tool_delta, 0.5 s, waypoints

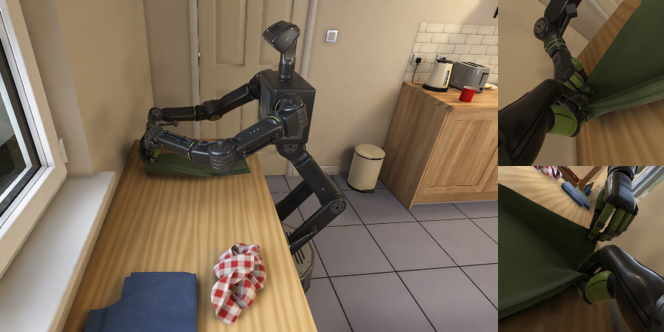R -407 744 1273, -4 95 -30, 5 -29 -95, 1, tips 17 46 120, 21 63 125, 3 61 124, -13 57 122, -28 59 109. L -383 688 1170, -29 95 7, 25 14 -96, 0, tips 21 -47 120, 24 -62 127, 4 -55 124, -13 -51 122, -27 -53 110. Base. Camera 1574, 3 51 86, 100 -5 0

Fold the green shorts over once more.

R503509457504482495499t503528484i499477491m501489496r500499500l500499500 L501499486501494501500t499472483i495527488m501509495r500500500l500500500 B500500500
